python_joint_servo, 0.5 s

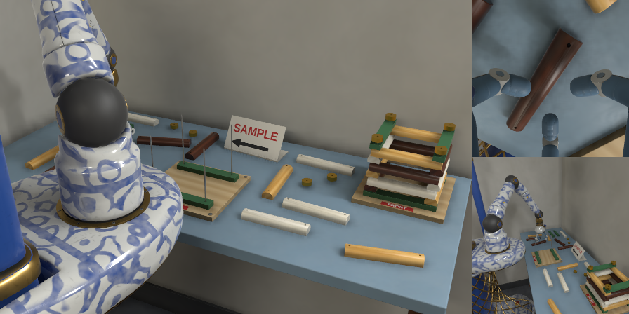R joints -69 43 -25 114 34 31 84, 336 319 833, 0 0 -100, 45 -89 0, 43, tips 0 -29 132, 26 15 133, -25 14 133. Torso joints 562. Base. Camera -441 -683 1463, 70 55 -46, 61 -79 0
arm.servo_j([-1.209, 0.746, -0.429, 1.984, 0.590, 0.533, 1.463])
arm.gripper.move(0.043)
arm.move_thumb(0.000, -0.029, 0.132)
arm.move_index(0.026, 0.015, 0.133)
arm.move_middle(-0.025, 0.014, 0.133)
torso.move(0.562)
base.move(0.000, 0.000, 0.000)

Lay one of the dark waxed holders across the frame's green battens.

arm.servo_j([-1.173, 0.793, -0.365, 2.017, 0.638, 0.441, 1.422])
arm.move_thumb(0.000, -0.030, 0.133)
arm.move_middle(-0.026, 0.015, 0.133)
